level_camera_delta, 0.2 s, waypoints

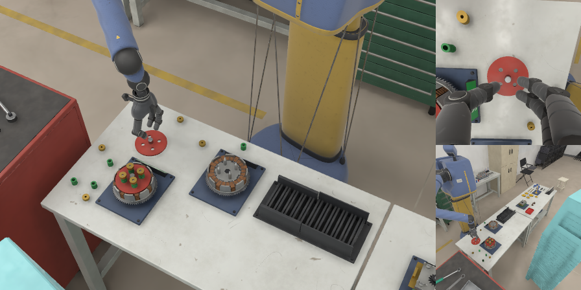R -305 1667 1383, 0 100 1, 52 -1 85, 32, tips 0 -28 176, 15 27 178, -15 26 178. Base. Camera 1749, -2 79 62, 100 3 0

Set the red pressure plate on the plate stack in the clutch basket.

R501503500500500500500t500500500i500500500m500501500 B500499500
